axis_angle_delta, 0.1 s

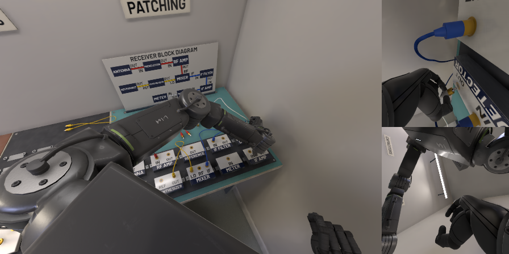R 277 -188 1086, 91 42 8, -24 35 91, 12, tips 14 22 90, 14 57 91, 5 36 63, -8 34 55, -18 33 50. L 621 -3 905, 45 69 -57, -84 55 0, 1, tips 13 -29 90, 16 -47 92, 5 -38 53, -8 -36 47, -18 -35 43. Base. Head 29 53. Camera 117 34 1447, 53 29 -80, 48 -88 0

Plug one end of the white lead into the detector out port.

right position: 0.0 0.0 0.0; thumb: 0.0 -0.1 0.0; index: 0.0 0.0 0.0; middle: 0.0 0.0 0.0; ring: 0.0 0.0 -0.1; little: 0.0 0.0 -0.1
left position: -0.2 -0.1 -0.5; rotation: -0.72 -0.36 -0.58 0.1; gripper: 0.0; thumb: 0.3 -1.4 -0.7; index: 0.2 1.4 -0.9; middle: 0.0 0.0 0.0; ring: 0.0 0.1 0.0; little: 0.0 0.0 0.0
base: 0.0 0.0 0.0
